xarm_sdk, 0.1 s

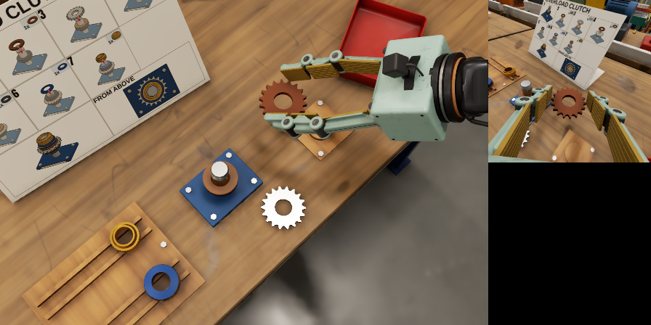R 989 -93 160, 71 42 -57, 50 -87 -1, 77. Camera 753 228 930, 25 -24 -94, -68 -74 1
arm.set_servo_cartesian([988.8, -92.7, 160.4, -179.1, -55.2, 29.3])
arm.set_gripper_position(372)

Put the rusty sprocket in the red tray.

arm.set_servo_cartesian([991.5, -149.3, 157.6, -180.2, -55.0, 25.1])
arm.set_gripper_position(325)
